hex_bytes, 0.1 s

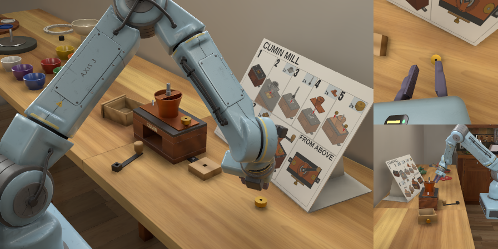R 170 602 901, 23 84 50, 91 0 -42, 35. Base. Camera 672, 0 45 89, 100 -1 0

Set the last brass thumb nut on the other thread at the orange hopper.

7E88347F97C181785F821800800800
